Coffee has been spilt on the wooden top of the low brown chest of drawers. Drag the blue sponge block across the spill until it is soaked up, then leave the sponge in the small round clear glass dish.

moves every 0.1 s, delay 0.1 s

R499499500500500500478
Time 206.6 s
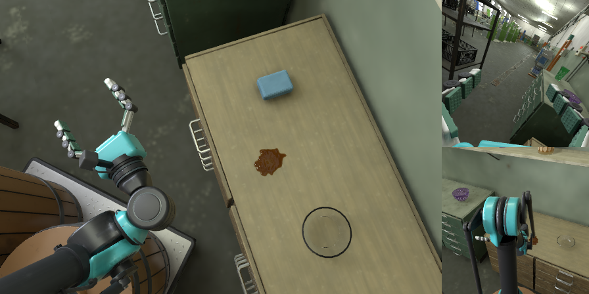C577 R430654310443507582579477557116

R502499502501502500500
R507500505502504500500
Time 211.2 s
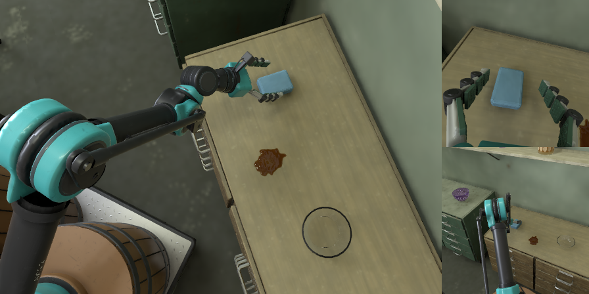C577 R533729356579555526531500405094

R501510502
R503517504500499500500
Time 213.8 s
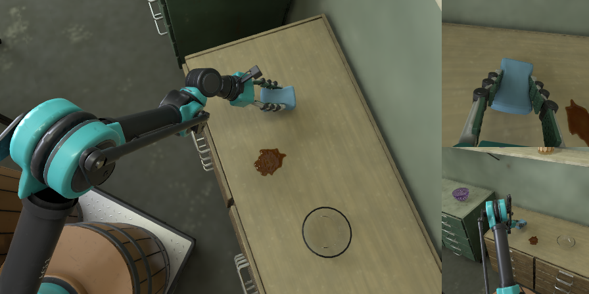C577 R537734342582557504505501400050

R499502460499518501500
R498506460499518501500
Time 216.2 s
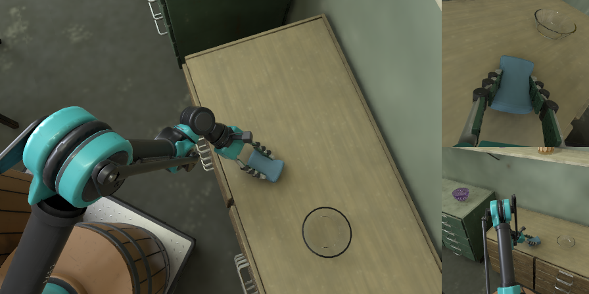C577 R526745293572559464455501411050

R512500486500503501500
R515500499
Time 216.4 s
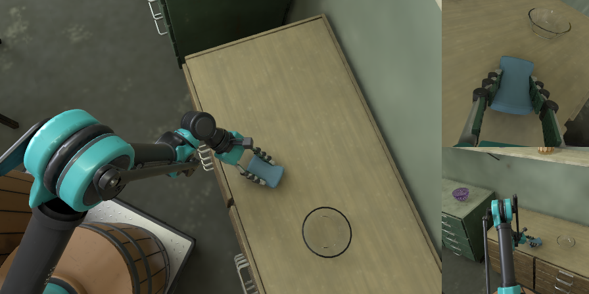C577 R528745290571559462453500412050

R515500512
R514500520500499500500
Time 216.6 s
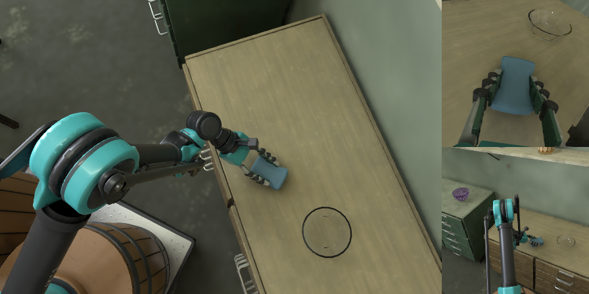C577 R531745291571559462452500412050

R512500523500498500500
R511499523500497500500
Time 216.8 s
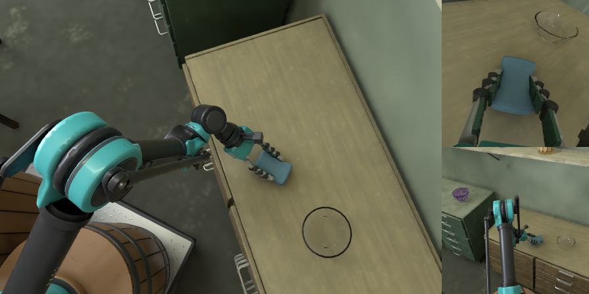C577 R534745295571559462453500412050

R511499523500497500500
R511500523501497500500
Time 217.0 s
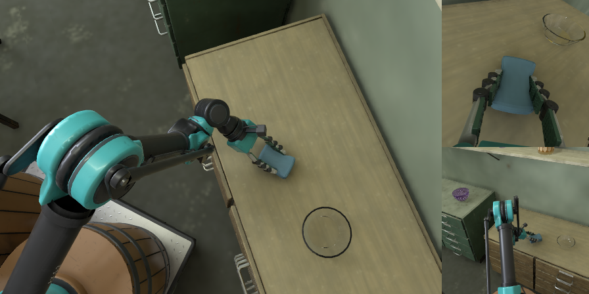C577 R536744300571559463454499411050

R511500523501497500500
R509500520
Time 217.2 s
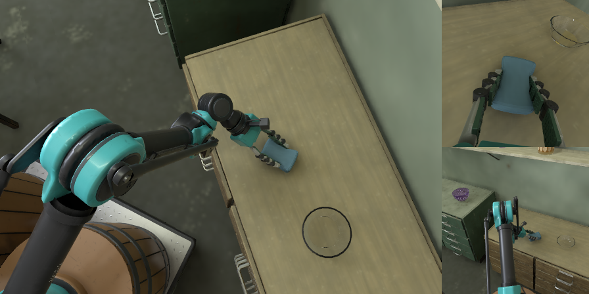C577 R539745304572559464455500410050

R507500515500498499500
R504499509
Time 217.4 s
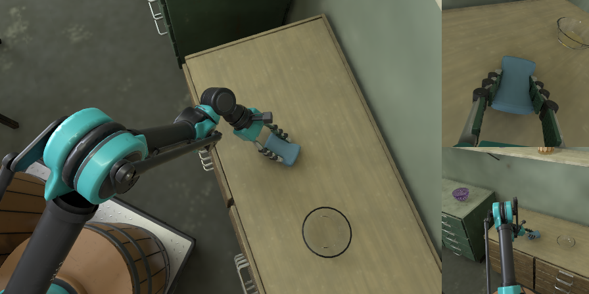C577 R541745308572559464456499410050

hold
hold
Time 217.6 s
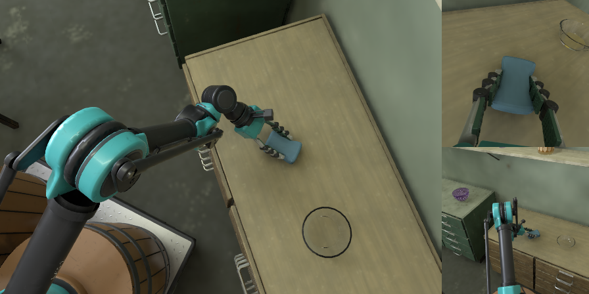C577 R541744310573559465457499410050

hold
R500493499
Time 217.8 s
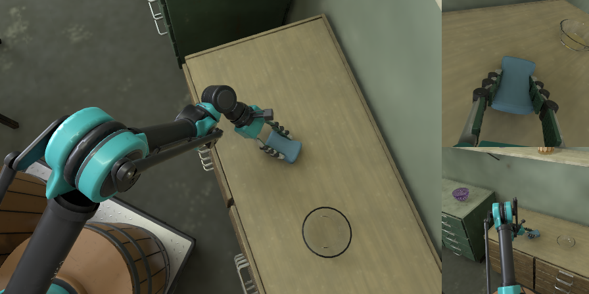C577 R541744310573559465457500410050

R502484496501499501500
R505474487501498500500
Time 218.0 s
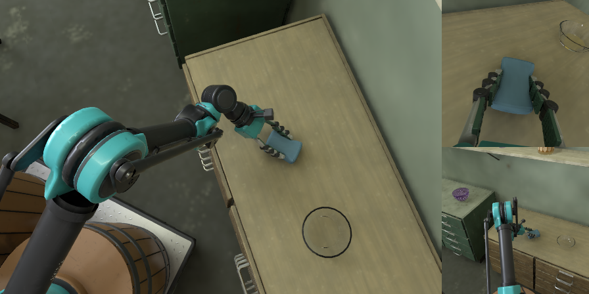C577 R541743309573559465457500410050

R509467477500497500500
R514468467500497500500
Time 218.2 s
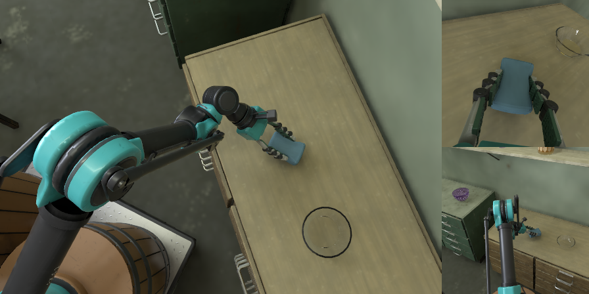C577 R543737306573559467459500409050

R517473460500497499500
R518479456500496499500
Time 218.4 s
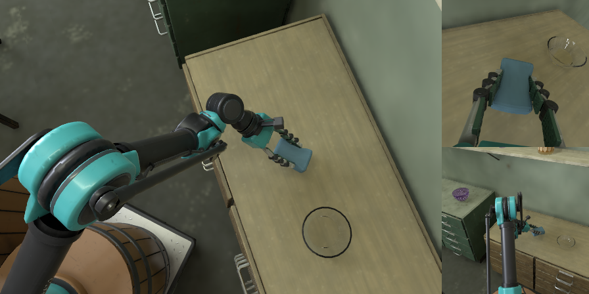C577 R546730298574560468461500408050

R519483454500496499500
R520487453500497499500
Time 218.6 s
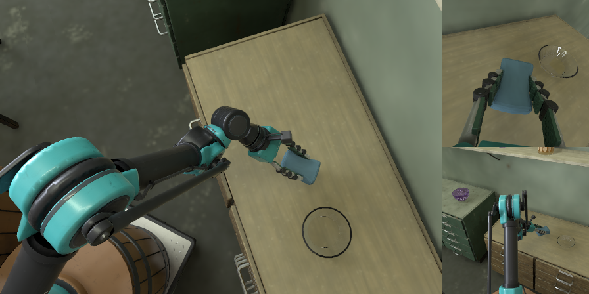C577 R551727289575559471464500407050

R520491453500497499500
R520495453500497499500
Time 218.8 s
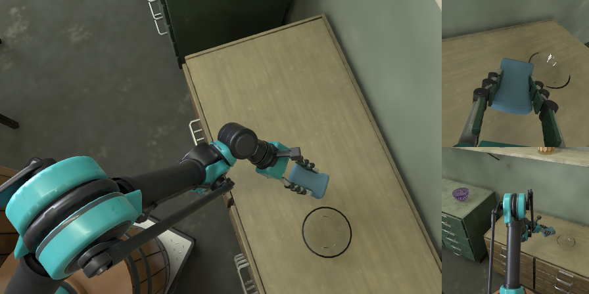C577 R555724278576559473466500406050

R519497452499496500500
R519500453499496500500
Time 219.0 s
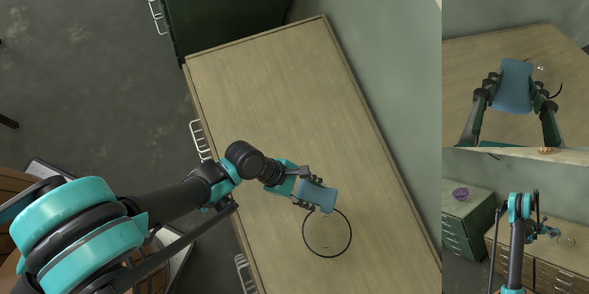C577 R559724268577559475468500405050

R518503455500497499500
R516506461500498499500
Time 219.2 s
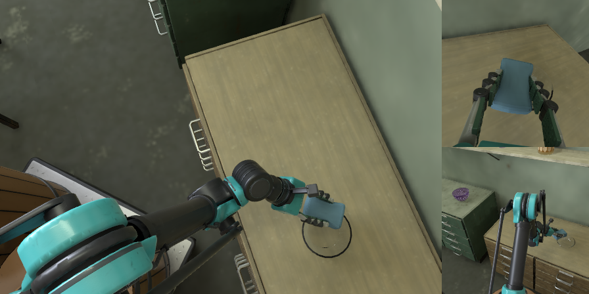C577 R564725258577559477471500404050

R513507468500498500500
R508508479
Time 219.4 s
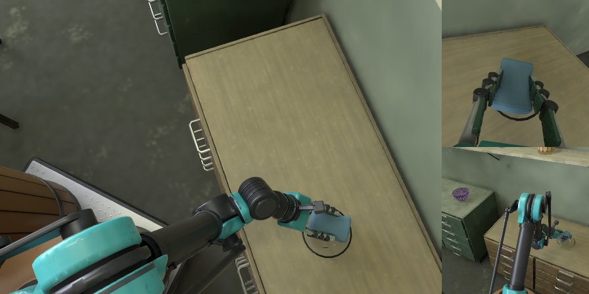C577 R567726250578559478473500404050

R504507488500499500500
R501504494
